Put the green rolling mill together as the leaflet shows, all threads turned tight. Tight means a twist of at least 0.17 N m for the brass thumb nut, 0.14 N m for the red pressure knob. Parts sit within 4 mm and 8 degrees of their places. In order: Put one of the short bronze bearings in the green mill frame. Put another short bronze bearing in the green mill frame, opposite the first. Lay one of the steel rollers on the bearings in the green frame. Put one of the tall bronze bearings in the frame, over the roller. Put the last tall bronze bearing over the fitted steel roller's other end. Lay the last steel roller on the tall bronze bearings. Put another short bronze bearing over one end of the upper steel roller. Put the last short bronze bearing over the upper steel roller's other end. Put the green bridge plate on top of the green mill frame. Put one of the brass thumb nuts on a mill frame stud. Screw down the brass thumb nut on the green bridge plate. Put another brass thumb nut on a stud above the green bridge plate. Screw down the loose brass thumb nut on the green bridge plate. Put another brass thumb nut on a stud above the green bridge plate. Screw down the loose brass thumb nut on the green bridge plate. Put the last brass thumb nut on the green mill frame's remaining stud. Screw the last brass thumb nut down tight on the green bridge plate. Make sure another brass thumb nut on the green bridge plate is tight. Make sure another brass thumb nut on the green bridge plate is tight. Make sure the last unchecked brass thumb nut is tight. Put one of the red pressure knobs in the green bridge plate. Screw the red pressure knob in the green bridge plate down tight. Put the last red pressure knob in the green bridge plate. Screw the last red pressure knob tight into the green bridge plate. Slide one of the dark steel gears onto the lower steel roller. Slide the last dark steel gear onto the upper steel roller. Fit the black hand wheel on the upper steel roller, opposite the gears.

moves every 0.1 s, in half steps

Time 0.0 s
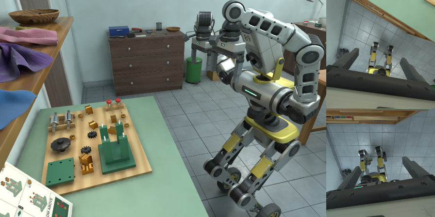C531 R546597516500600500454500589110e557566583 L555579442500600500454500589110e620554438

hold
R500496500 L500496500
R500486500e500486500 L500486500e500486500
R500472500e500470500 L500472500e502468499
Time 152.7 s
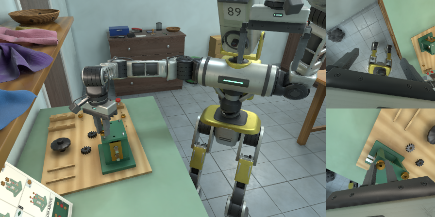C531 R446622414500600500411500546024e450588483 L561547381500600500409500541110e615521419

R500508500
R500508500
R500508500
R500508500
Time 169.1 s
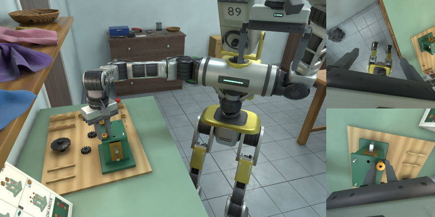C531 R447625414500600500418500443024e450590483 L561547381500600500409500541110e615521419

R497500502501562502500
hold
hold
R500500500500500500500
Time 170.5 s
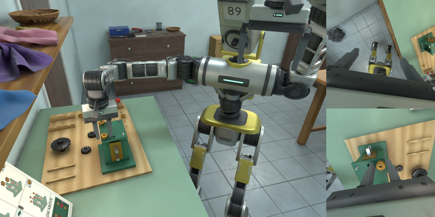C531 R447625414500600500408500461033e450590483 L561547381500600500409500541110e616521419

R498500501500400500500
R498500501500388500500
R500500500500386500500
R500500500500386500500
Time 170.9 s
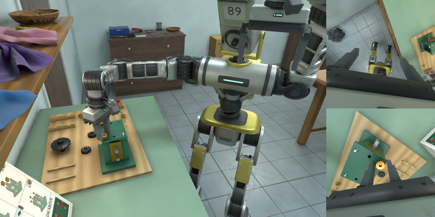C531 R446625414500600500465500406033e450590483 L561547381500600500409500541110e616521419

R500500500500386500500
R500500500500386500500
R500500500500386500500
R500500500500386500500e497494499
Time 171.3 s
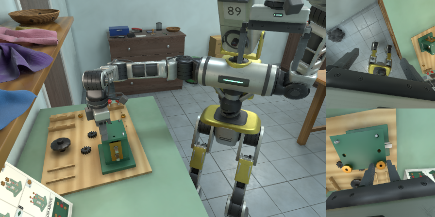C531 R446625414500600500550500413033e450590483 L561547381500600500409500541110e616521419

R500500500500386500500
R500500500500386500500
R500500500500386500500
R500500500500386500500
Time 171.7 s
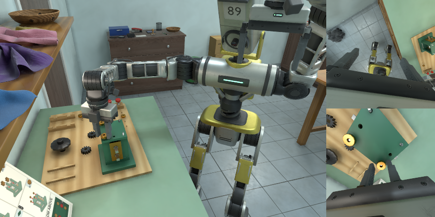C531 R446625414500600500598500483033e450590483 L561547381500600500409500541110e616521419

R500500500500386500500
R500500500500386500500
R500500500500388500500
R500500500502388499500e498496501
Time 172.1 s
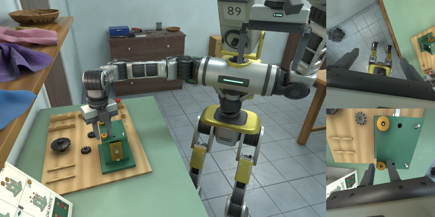C531 R446625414500600500577500564033e450590483 L561547381500600500409500541110e616521419

R500500500502386499500
R502500499500386500500
R500500500500386500500
R500500500500386500500
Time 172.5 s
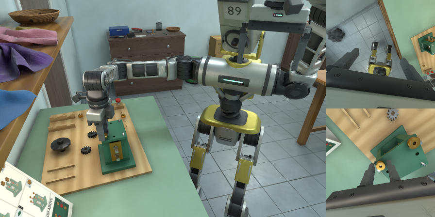C531 R446625414500600500500500600033e450590483 L561547381500600500409500541110e616520419

R500500500500386500500
R500500500500386500500
R500500500500408500468
R500500500500454500500
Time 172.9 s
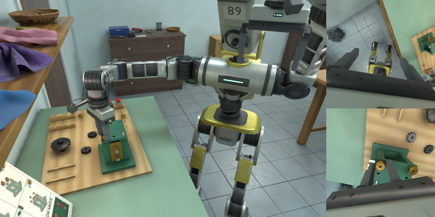C531 R446625414500600500428500569026e450590483 L561547381500600500409500541110e616520419

hold
hold
R498500501501522502500e498494501
R498500501500568500500
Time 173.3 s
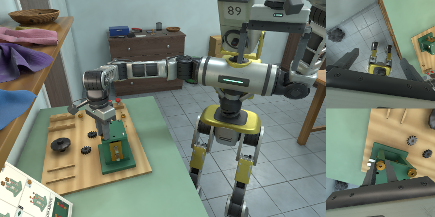C531 R446625414500600500429500570024e450589483 L561547381500600500409500541110e616520419

R498500501500602500500
R498500501500614500500
R498500501500614500500
R498500501500614500500
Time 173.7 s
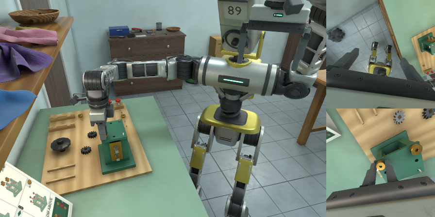C531 R446625414500600500492500600024e450590483 L561547381500600500409500541110e616520419

R500500500500614500500e498496501
R499500498500614500500
R499500498500614500500
R497500499500614500500
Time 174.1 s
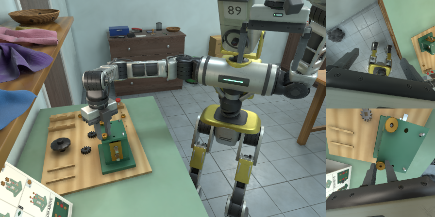C531 R446625414500600500578500562024e450590483 L561547381500600500409500541110e616520419

R497500499501614502500
R497500499499614503500
R497500499498614501500
R497500499498614501500e498496501
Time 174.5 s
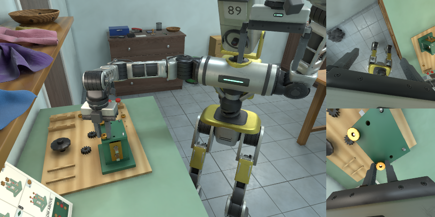C531 R447625414500600500598500480024e450590483 L561547381500600500409500541110e616520419

R497500499499614503500
R497500499499614503500
R497500499501614502500
R497500499500614500500
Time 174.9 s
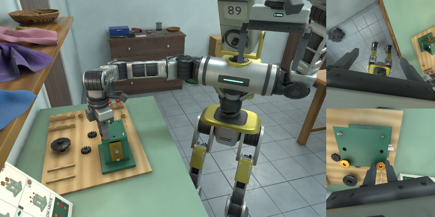C531 R447625414500600500548500412024e450590483 L561547381500600500409500541110e616520419

R497500499499614503500
R496500500499614503500
R496500500500614500500e498496501
R496500500500616500500
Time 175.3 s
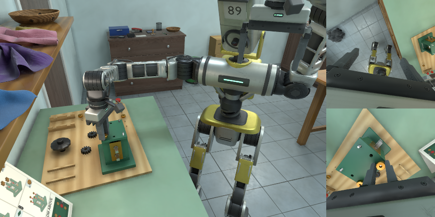C531 R447625414500600500464500407024e450590483 L562547381500600500409500541110e616520419

R496500500501616502500
R496500500501614502500
R496500500501592502500
R497500502500546500500
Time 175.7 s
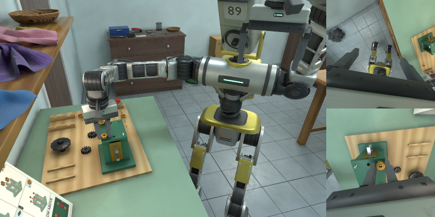C531 R447625414500600500408500462024e450590483 L561547381500600500409500541110e616520419

R497500502498512501500
hold
R497500502501500502500
R500500500500500500500
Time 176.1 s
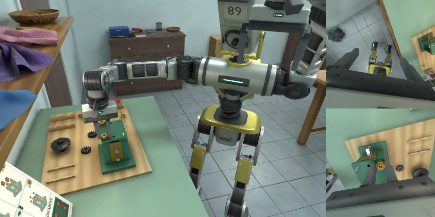C531 R447625414500600500406500467024e450590483 L561547381500600500409500541110e616520419

hold
hold
hold
R498500501500498500510
R500500500500500500508
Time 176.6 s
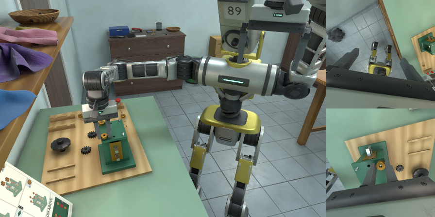C531 R447625414500600500406500467031e450590483 L561547381500600500409500541110e616520419

R500500500
hold
R500500500501484502500
R498500501501442502500
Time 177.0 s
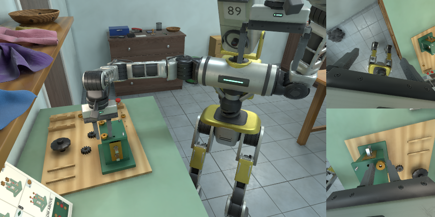C531 R446625414500600500407500463032e450590483 L561547381500600500409500541110e616520419

R498500501500404500500
R498500501500388500500
R499500498500386500500
R500500500500386500500
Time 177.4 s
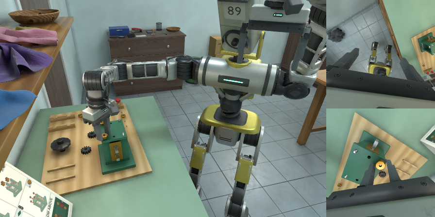C531 R446625414500600500462500408032e450591483 L561547381500600500409500541110e616520419

R500500500500386500500
R500500500500386500500
R500500500500386500500
R500500500501386502500e499494498
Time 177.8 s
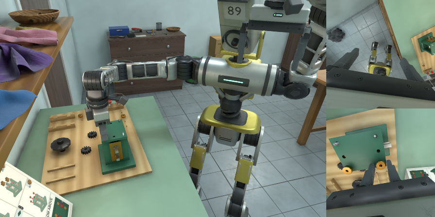C531 R446625414500600500536500407032e450591483 L561547381500600500409500541110e616520419

R500500500501386502500
R500500500500388500500
R500500500502388499500
R500500500502386499500
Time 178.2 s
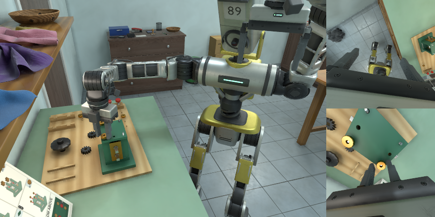C531 R446625414499600500595500467032e450590483 L561547381500600500409500541110e616520419

R500500500500386500500
R500500500500386500500
R500500500500386500500
R500500500502386499500e498494501
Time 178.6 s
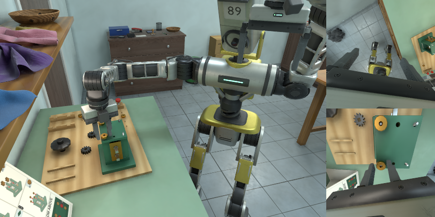C531 R446625414499600500579501561032e450591483 L561547381500600500409500541110e616520419

R500500500502386499500
R500500500500386500500
R500500500500386500500
R500500500502386499500
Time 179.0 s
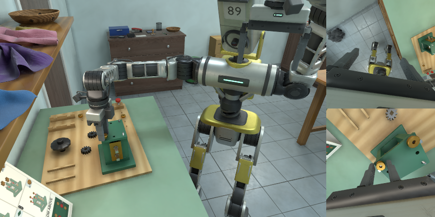C531 R446625414499600500504500600032e450590483 L561547381500600500409500541110e616520419

R500500500502388499500
R500500500502388499500
R500500500500400500468
R500500500500444500500
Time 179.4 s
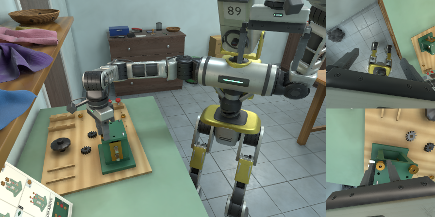C531 R446625414500600500436500576032e450590483 L561547381500600500409500541110e616520419

R498500501500484500500
hold
R498500501500514500500
R498500501500554500500
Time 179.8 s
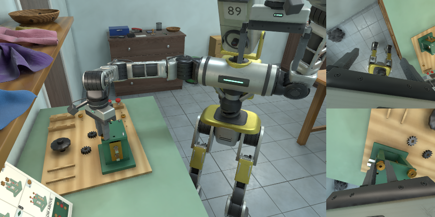C531 R446625414500600500427500568024e450590483 L561547381500600500409500541110e616520419

R498500501500592500500e499496498
R498500501500606500500
R500500500500608500500
R500500500500608500500
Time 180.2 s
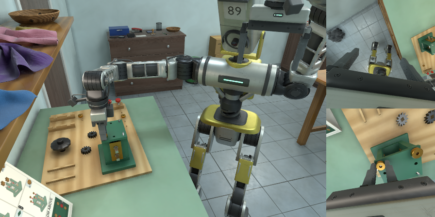C531 R446625414500600500493500600024e450590483 L561547381500600500409500541110e616520419

R500500500500606500500
R500500500501606502500
R500500500501608502500e498494501
R499500498500608500500
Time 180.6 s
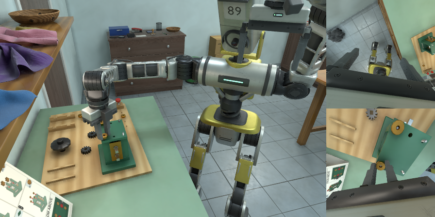C531 R446625414500600500561500580024e450590483 L561547381500600500409500541110e616520419

R499500498498606501500
R499500498498606501500
R499500498498608501500
R499500498498608501500
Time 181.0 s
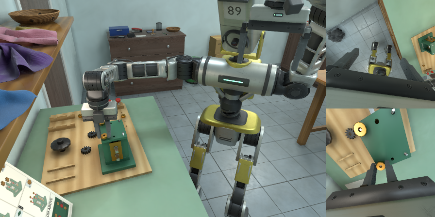C531 R447625414500600500600500500024e450590483 L561547381500600500409500541110e616520419

R498500497498606501500
R496500498498606501500
R496500498499608503500
R496500498499608503500
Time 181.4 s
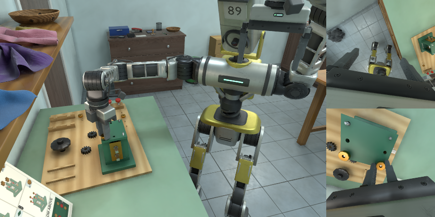C531 R447625414500600500568500427024e450591483 L562547381500600500409500541110e616520419

R496500498499608503500e499494498
R496500498499608503500
R495500499501608502500
R496500500500606500500
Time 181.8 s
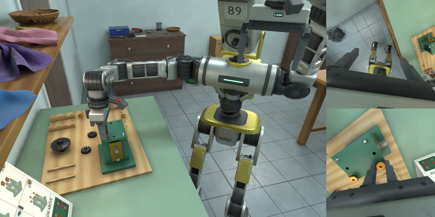C531 R447625414500600500503500400024e450590483 L562547381500600500409500541110e616520419

R496500500499608503500
R496500500501608502500
R496500500500594500500
R499500498500554500500
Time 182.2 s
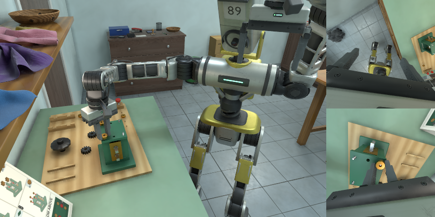C531 R446625414500600500425500434024e450591483 L561547381500600500409500541110e616520419

hold
hold
R500500500500500500500
hold
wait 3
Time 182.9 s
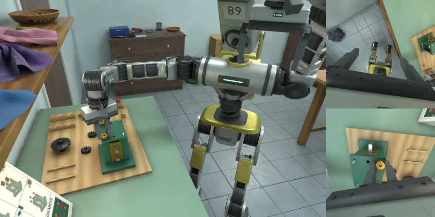C531 R446625414500600501420501439024e450591483 L561547381500600500409500541110e616520419

R500500500500500500510
R500500500500500500508
hold
hold
